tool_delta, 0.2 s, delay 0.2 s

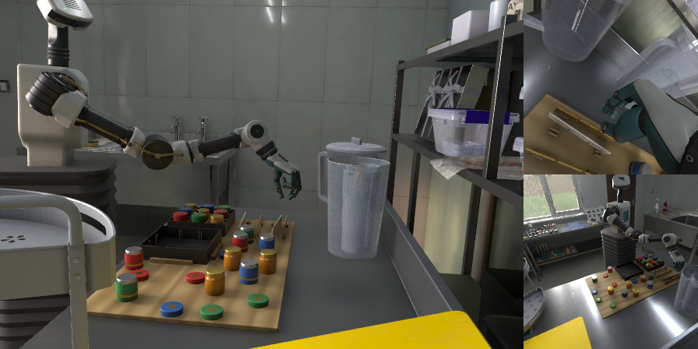R 88 317 1398, 0 100 0, 99 0 -11, 12, tips 15 33 125, 24 60 126, 6 60 126, -10 40 66, -22 39 59. Base. Camera 1253, 1 18 98, 100 -3 0

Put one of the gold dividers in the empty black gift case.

R499501529500500497493t500504499i500497499m500498499r500500500l500500500 B500500500
